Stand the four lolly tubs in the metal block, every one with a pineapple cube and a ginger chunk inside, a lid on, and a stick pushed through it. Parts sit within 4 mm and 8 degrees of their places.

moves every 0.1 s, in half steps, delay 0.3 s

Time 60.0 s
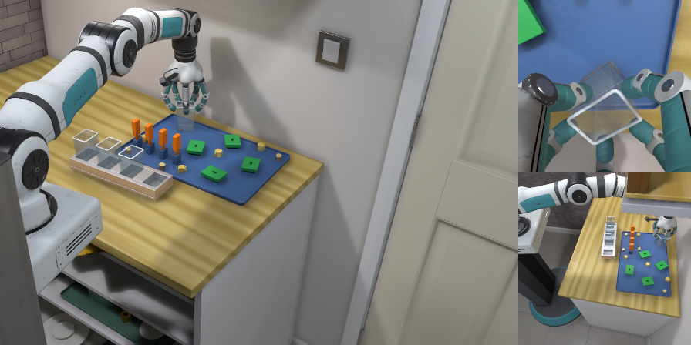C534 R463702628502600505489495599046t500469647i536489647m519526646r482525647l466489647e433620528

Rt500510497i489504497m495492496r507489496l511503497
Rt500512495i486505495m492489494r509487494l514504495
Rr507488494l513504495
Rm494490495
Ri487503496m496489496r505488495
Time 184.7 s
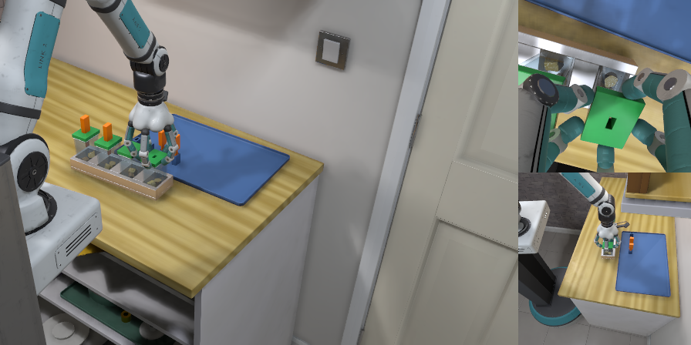C534 R451697549501600498545498411053t500471646i536489646m520529646r478532646l473491646e425560485

R504476498t500501501i499500501m499498500r501497500l502500501
R503474505t500509501i492502501m495493501r505492501l509503501
R502476514500496500500t500510500i489503500m494491500r506491500l510504500
R500486529500486500500t500510500i489503500m494491500r506491500l510504500
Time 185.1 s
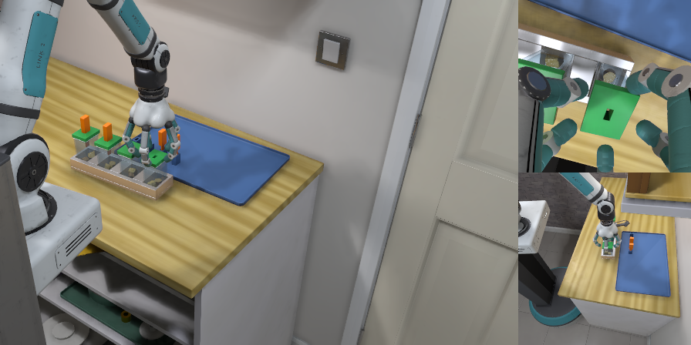C534 R452694549501600498545498411068t500461646i543487646m524534646r474537646l464488646e424559483

R500496544500476500500t500505500i489503500m494491500r507491500l506502500
R500502557501470502500t500504500i489503500m497496500r507490500l505501500
R500502566503468501500t500504500i495502500m497496500r503496500l503501500
R501502568503466501500i495502500m498497500r503496500
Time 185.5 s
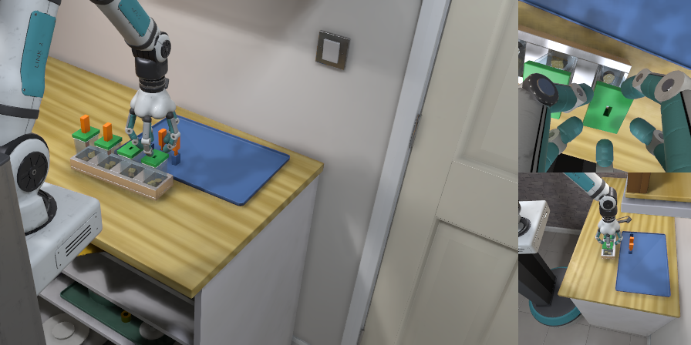C534 R452689552501600498549498413049t500471646i534489647m519526647r479529647l473491647e424558483

R502504565503466501500t500502499i496501498m497496498r502497498l504501498
R501504559503466501500t500505498i491503496m494492496r506492496l509503496
R500502548502466499500t500499500i499500500m500499500r500499500l501500500
R501500541502470499500t500503499i496501499m498497499r503496499l504501499
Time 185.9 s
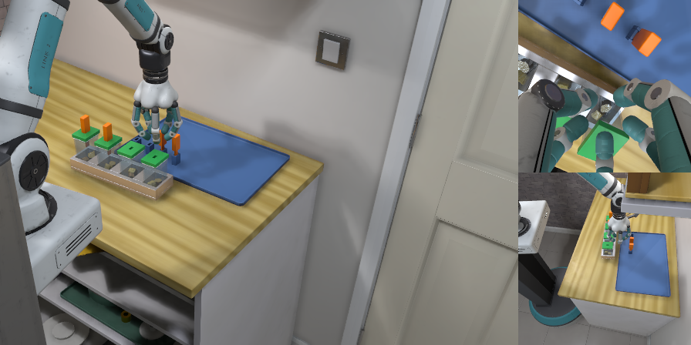C534 R452690566501600499568499427034t500476646i525492647m515521647r485521647l477493647e425563491

R502502537501474502500t500506498i493502497m496494497r504494497l507502497
R501504539501484502500t500499501i501500501m501502501r499501501l497499501
R501504539
R500502524l493498503
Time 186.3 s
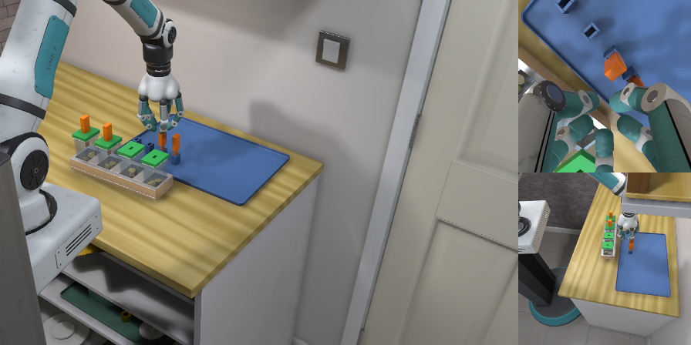C534 R452691577501600500584499445026t500478646i520493645m512516645r487517645l482494645e426569499

hold
hold
hold
R504516498
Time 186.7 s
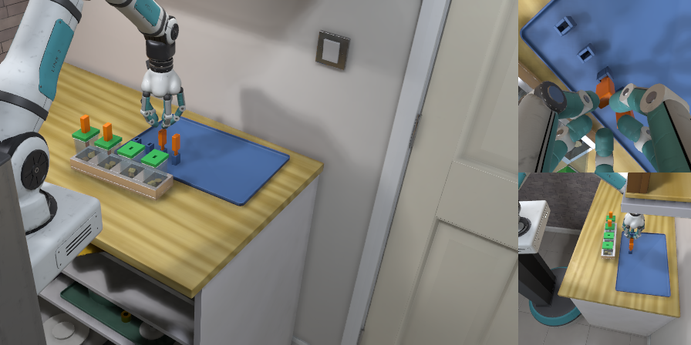C534 R452692585500600500588500452027t500478646i520494646m513517646r487517646l480493646e427573504

R504536498t500502500i499500500m500499500r501499500l501501500
R501544497t500505500i496501500m498497500r503497500l505502500
R501538497
R501522497t500505500i496501500m497497500r503496500l505501500
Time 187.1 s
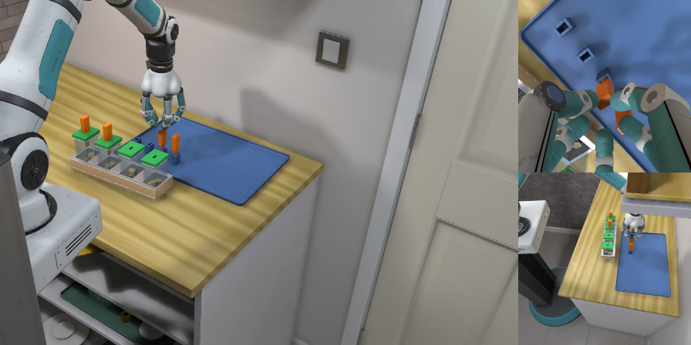C534 R452693585500600500587500452029t500477647i521493646m513518646r487518646l479493647e427574504

Rt500505500i496501500m497497500r503496500l505501500
Rt500505500i501500500m497497500r503496500l500500499
R501498497t500505500i501500500m498496500r503496500l500500499
Rt500505500m498496500r503496500
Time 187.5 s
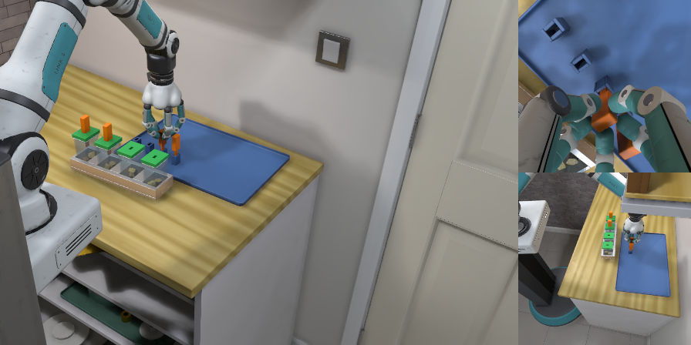C534 R452701585500600500587500451021t500482647i518494647m511515646r489515646l482495647e428577507

Rt500500499m499498500r500500499
Rt500512492i483505490m491487490r510485489l517505490
Rt500523483i468510477m482475476r518473475l531510477
R501494497t500531476i460512465m477468464r523467464l539512466
